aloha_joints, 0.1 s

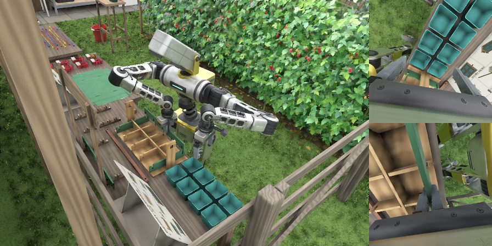R joints 105 1 -115 134 -96 62 53, 187 -6 94, 0 0 -100, -98 21 0, 8. L joints 106 87 -86 132 104 -104 -38, 290 330 245, 0 0 -100, 100 10 0, 110. Torso joints 466. Base. Camera 1059 843 1105, -61 -50 -61, -66 75 4
[1.844, 1.521, -1.505, 2.297, 1.813, -1.808, -0.668, 1.00, 1.838, 0.017, -2.004, 2.344, -1.675, 1.076, 0.930, 0.07, 0.466, 0.000, 0.000, 0.000]

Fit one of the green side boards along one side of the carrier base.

[1.844, 1.521, -1.505, 2.296, 1.812, -1.808, -0.668, 1.00, 1.822, 0.008, -2.024, 2.335, -1.699, 1.071, 0.938, 0.00, 0.466, 0.000, 0.000, 0.000]
